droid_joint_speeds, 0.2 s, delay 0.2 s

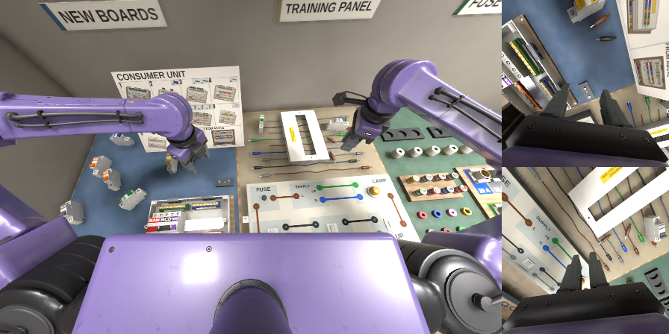R joints 101 78 89 126 -42 -120 -160, 401 -298 190, 0 -1 -100, 93 -36 0, 18. L joints 131 52 52 133 -50 -84 -26, 364 166 147, 0 -1 -100, 85 -52 0, 57. Torso joints 776. Base. Head 0 64. Camera 112 0 620, 44 0 -90, -1 -100 0

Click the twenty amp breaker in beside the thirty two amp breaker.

[0.00, 0.00, 0.00, 0.00, 0.00, 0.00, 0.00, 0.81, -0.09, 0.49, 0.00, -0.43, 0.00, -0.36, -1.34, 0.40, 0.001, 0.000, 0.000, 0.00, 0.00, 0.00]
